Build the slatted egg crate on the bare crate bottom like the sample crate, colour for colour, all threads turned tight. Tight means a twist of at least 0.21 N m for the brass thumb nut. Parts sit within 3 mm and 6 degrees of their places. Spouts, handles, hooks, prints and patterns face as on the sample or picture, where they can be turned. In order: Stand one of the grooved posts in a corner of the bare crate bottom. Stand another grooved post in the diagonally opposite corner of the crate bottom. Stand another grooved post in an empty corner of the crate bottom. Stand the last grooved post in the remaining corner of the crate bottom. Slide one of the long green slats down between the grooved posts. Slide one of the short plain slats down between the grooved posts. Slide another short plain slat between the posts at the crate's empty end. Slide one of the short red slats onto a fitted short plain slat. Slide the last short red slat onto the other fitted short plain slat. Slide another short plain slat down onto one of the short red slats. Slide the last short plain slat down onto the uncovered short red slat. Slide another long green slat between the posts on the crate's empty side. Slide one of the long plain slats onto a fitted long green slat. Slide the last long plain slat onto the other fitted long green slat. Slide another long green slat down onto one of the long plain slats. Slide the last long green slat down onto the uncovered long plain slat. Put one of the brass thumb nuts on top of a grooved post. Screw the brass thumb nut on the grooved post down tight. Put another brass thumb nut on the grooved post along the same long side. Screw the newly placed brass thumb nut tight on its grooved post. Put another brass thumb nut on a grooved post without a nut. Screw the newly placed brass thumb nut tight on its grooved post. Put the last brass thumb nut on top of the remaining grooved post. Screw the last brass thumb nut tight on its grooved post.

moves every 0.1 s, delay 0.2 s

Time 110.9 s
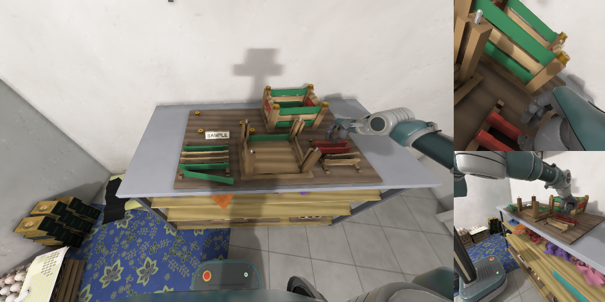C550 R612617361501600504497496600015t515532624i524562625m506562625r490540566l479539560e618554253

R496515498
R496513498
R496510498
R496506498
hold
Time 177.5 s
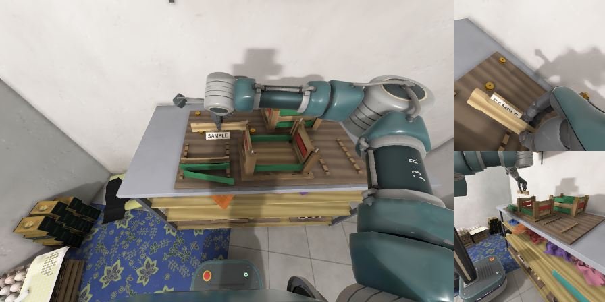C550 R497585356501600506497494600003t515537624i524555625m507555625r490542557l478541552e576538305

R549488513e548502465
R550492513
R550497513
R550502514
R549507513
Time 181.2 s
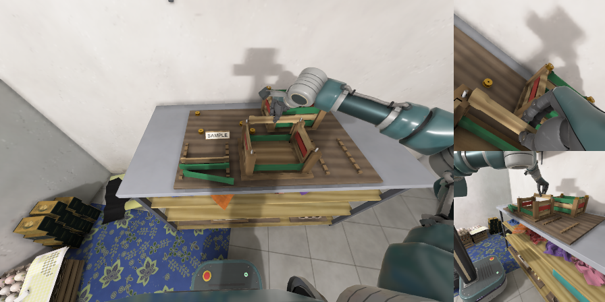C550 R547593369501600506499494600003t515537624i524555625m507555625r490543556l478542551e603545283

R498524499
R498527500
R499527499
R499525498e507507491
R499519498
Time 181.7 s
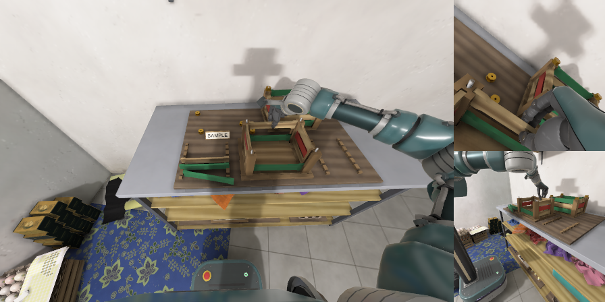C550 R547603369501600505498495600003t515537624i524555625m507555625r490543556l478542551e603550284

R498512499
R498507499
hold
hold
Rt501510496i499495498m499495497
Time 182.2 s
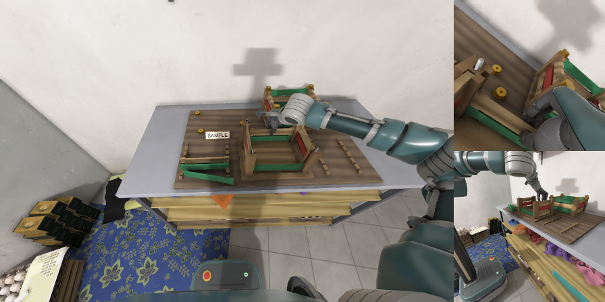C550 R547611369501600505498495600003t515537624i524555625m507555625r490543556l478542551e603551284

Rt500503499i500498499m500498499
Rt500499500i500501500m500501500
Rt500499500
Rt500498500i500502500m500502500
Rt500498500i500503500m500503500
Rt500496500i500505500m500506500r500499501l500499501
Rt500497500m500505500r501497503l500500503
Rr500498506l500499504
Rr500499505l501498506
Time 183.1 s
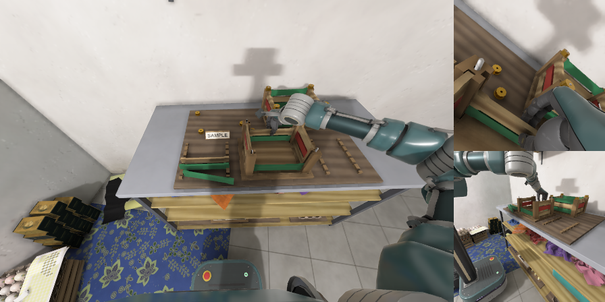C550 R547611369501600505498495600013t515532624i524560625m507561625r490542556l478542551e603551284

Rl501498503
Rr500500502
R498500499r500500502l500500502
R498494499
R498485499r500500502
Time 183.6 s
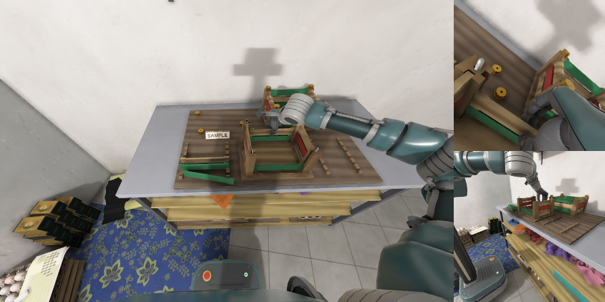C550 R547611369501600505498495600016t515531624i524561625m507563625r490540563l478540557e603551284

R497474498r500500502l501500501
R494467497r500500502
R482465493l501499501
R468468488500499500500
R457476484e494489506
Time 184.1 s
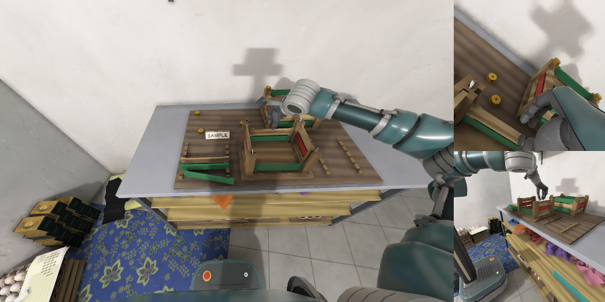C550 R544596368501600506499494600016t515531624i524561625m507563625r490540566l479540559e602546285

R452484482
R449491480
R449496480
R449501480
R450505481e483498513
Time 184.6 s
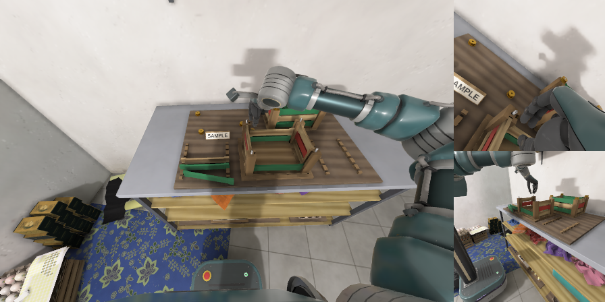C550 R520588359501600506498494600016t515531624i524561625m507563625r490540566l479539560e591542296

R450508481499499500500
R450511481
R452517481
R454522483
R458529484e482516509
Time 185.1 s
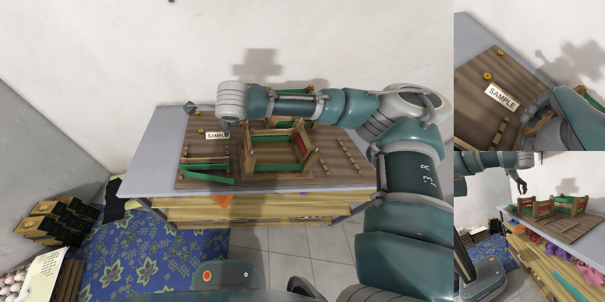C550 R494593349501600505497495600016t515531624i524561625m507563625r490540566l479539560e572543308

R463534486
R473537489
R481536492e500519500
R490530495e510515497
R495522498e514510496
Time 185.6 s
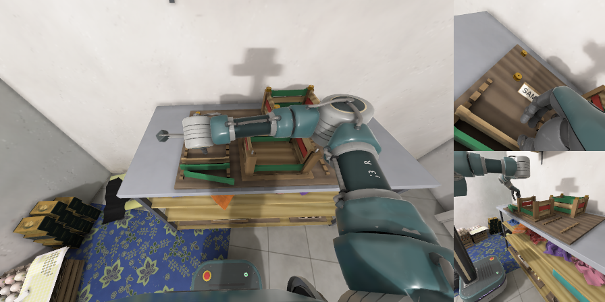C550 R477610342501600505497495600016t515531624i524561625m507563625r490540566l479539560e556552314

R497512499
hold
hold
hold
hold
hold
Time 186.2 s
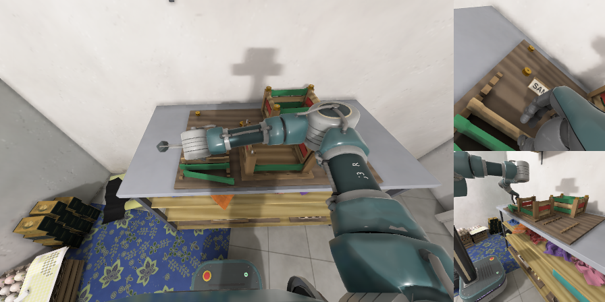C550 R476616341501600505497495600016t515531624i524561625m507563625r490540566l479539560e555555314

R499501500
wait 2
R499501500
hold
R499502500
R499506500
R500511501
R499515501
R499516501
R499514499
